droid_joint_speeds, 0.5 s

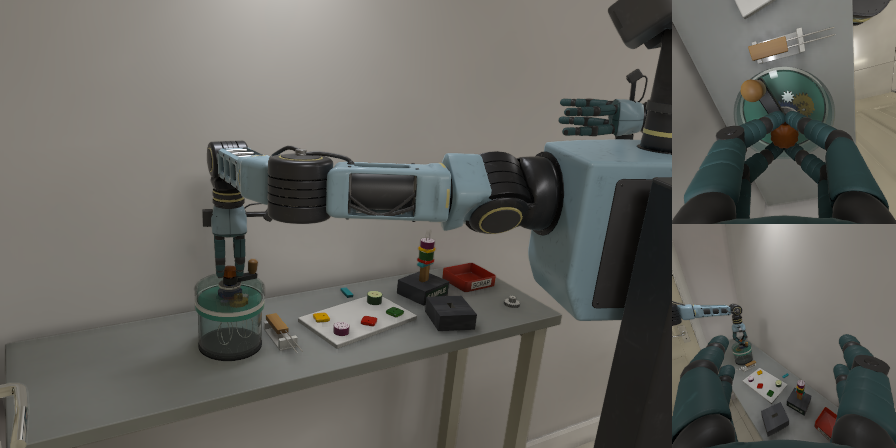R joints 35 42 -11 136 87 -54 86, 420 -48 477, 40 91 -7, 92 -40 2, 112, tips 19 -66 131, 19 66 131, -19 66 131, -19 -66 131. L joints 35 90 -40 74 -89 85 169, 384 621 166, 0 0 -100, -100 -8 0, 0, tips 19 8 130, 19 -7 130, -19 -7 131, -19 8 130. Torso joints 778. Base. Camera -729 581 648, 94 -14 -33, -13 -99 5

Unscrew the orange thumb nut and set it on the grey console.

[0.00, 0.00, 0.00, 0.00, 0.00, 0.00, 0.00, 0.00, 0.000, 0.000, 0.000, 0.000, 0.000, 0.000, 0.000, 0.000, 0.000, 0.000, 0.000, 0.000, 0.00, 0.00, 0.00, 0.00, 0.00, 0.00, 0.00, 1.00, 0.001, 0.020, 0.003, 0.000, -0.010, 0.006, 0.000, -0.027, 0.011, 0.000, 0.008, 0.005, 0.000, 0.000, 0.000, 0.000]
